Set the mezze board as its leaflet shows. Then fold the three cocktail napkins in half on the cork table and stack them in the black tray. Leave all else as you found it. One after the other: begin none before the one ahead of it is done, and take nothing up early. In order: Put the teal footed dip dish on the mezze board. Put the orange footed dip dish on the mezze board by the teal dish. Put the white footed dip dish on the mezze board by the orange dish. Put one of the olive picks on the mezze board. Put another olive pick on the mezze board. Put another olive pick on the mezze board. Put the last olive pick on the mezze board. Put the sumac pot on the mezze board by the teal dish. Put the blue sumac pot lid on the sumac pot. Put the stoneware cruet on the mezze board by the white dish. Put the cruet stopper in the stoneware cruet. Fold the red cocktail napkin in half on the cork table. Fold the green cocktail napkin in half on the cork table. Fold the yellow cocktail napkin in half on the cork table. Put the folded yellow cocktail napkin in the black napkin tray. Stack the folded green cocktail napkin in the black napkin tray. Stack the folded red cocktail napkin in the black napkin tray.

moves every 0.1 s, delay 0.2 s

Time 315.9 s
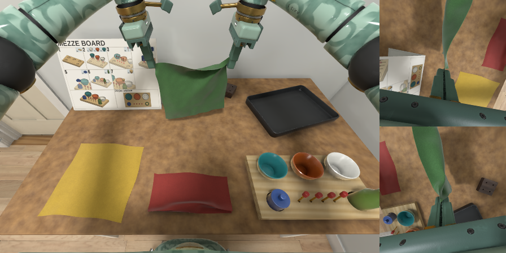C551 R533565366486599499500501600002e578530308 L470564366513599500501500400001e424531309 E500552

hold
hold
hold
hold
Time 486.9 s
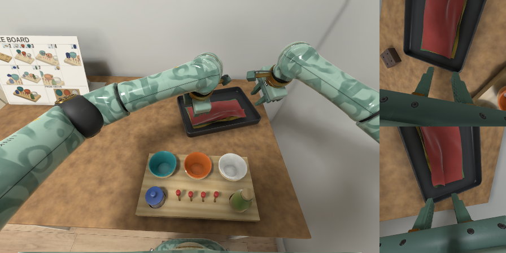C551 R565599368491592537478462590036e609560289 L504600354491593537521538410036e443559307 E500552

L500500499
R500499499499500500540 L500499499500500500540
R500497497499501500540 L498497498500500500540
R499494495500501500540 L494494497500501500540
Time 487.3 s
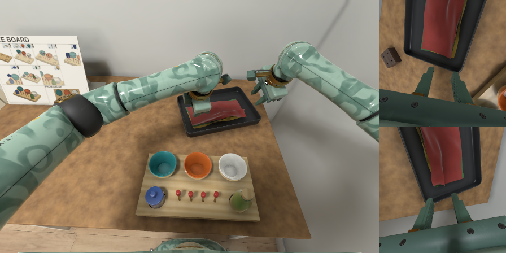C551 R565599368491593537478462590036e609560289 L504600354491593537521538410036e442558307 E500552

R497490492500502500535 L488490494499502500540
R496486488499502500500 L484486492499502500534
R495481485499503499500 L479481490499503500500
R495478482498504499500 L476478489498504500500
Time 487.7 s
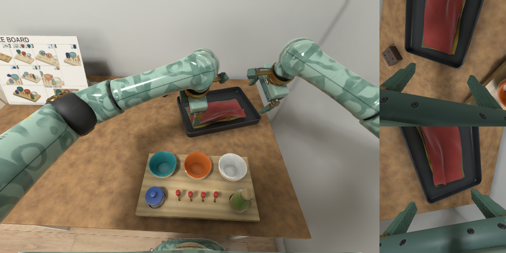C551 R564596366492593536480463591110e610559289 L500597352492593536520537409110e439557307 E500552

R494476481498504500500 L474476488498504500500
R493476481498504500500 L474475487498504500500
R494476480498504500500 L473476487498504500500
R494475480498504500500 L473476487498504500500
